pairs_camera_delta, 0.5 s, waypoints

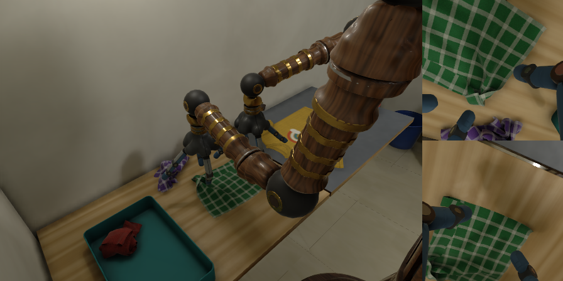R 162 42 1100, 8 82 57, 27 53 -80, 85, tips 0 -52 179, 143 0 160, 0 52 179, -146 0 157. L -24 113 1020, 8 82 57, 27 53 -80, 85, tips 0 52 179, 146 0 157, 0 -52 179, -146 0 157. Base. Camera 778, -8 -82 -57

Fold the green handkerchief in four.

R: position x=-17 y=+27 z=+25 rotation rx=-0.7 ry=-5.5 rz=-4.0 grip=-19 thumb thumb_x=+0 thumb_y=+10 thumb_z=+0 index index_x=+2 index_y=+0 index_z=-2 middle middle_x=+0 middle_y=-9 middle_z=+0 ring ring_x=+0 ring_y=+0 ring_z=+0 | L: position x=-7 y=+29 z=+20 rotation rx=-0.6 ry=-4.1 rz=-3.0 grip=-19 thumb thumb_x=+0 thumb_y=-10 thumb_z=+0 index index_x=-1 index_y=+0 index_z=+0 middle middle_x=+0 middle_y=+10 middle_z=+0 ring ring_x=+0 ring_y=+0 ring_z=+0 | base forward=+0 left=+0 turn_left=+0.0
